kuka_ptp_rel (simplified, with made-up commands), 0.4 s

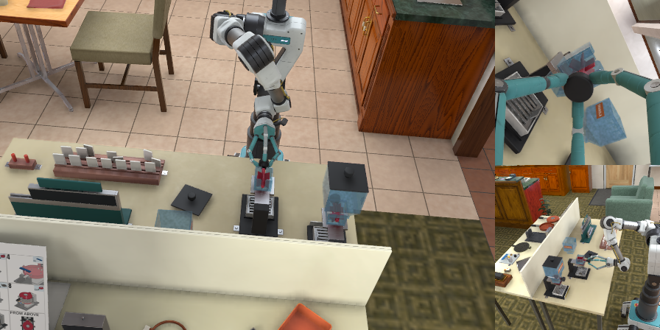R joints 118 -20 -139 131 -150 114 42, 522 22 168, 99 10 -7, 12 -86 50, 28, tips 0 -19 199, 19 12 199, -18 11 199. Torso joints 293. Camera 1705 33 1357, -70 -4 -71, -12 99 6

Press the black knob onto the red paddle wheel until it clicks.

PTP_REL {A1 0.59, A2 0.65, A3 -0.94, A4 -1.36, A5 -1.08, A6 -2.10, A7 -0.76}
GRIP(13.6)
